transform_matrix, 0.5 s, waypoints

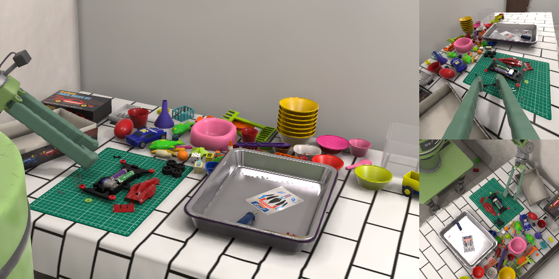R 733 191 45, 39 -65 -65, -86 -51 0, 41. Camera -226 -442 602, 85 32 -42, 37 -93 5
matrix: 0.333 -0.860 0.386 0.733 -0.561 -0.510 -0.652 0.191 0.758 0.000 -0.653 0.045; gripper: 0.041

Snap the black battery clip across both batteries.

matrix: 0.513 -0.471 0.717 0.725 -0.154 -0.873 -0.463 0.158 0.844 0.127 -0.521 0.091; gripper: 0.032
